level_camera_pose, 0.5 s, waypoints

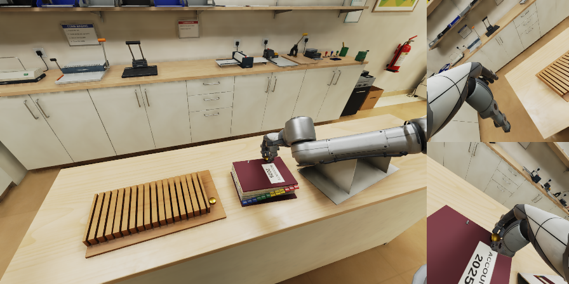R 225 505 543, 0 100 0, -15 0 99, 17, tips 16 33 133, 25 67 135, 7 66 135, -11 47 60. L -566 209 177, 0 100 0, 21 0 -98, 104, tips 9 10 133, 25 -112 135, 6 -113 135, -11 -113 131. Base. Head -12 38. Camera 587, 0 62 79, 100 0 0
R556626386500600500485500599017t500500500i500500500m500500500r500500500 L359552294500600500521500402104t500500500i500500500m500500500r500500500 B500500500 E500500

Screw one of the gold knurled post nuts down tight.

R556626386500600500572500570002t500517495i498491497m500493497r500499500 L358552294500600500521500402104
